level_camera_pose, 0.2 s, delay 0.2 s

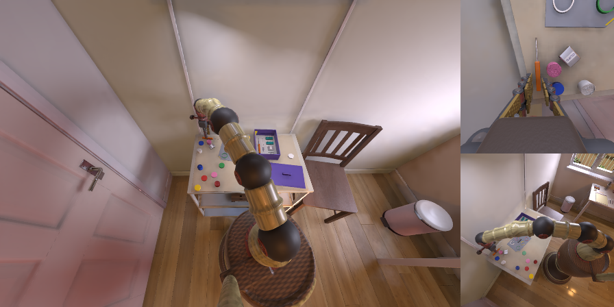R -177 887 781, 0 100 5, -12 5 -99, 22. Base. Camera 950, 0 83 56, 100 0 0
R456722445500600505488505401022 B500500500

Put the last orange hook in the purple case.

R457724445500600503489503401022
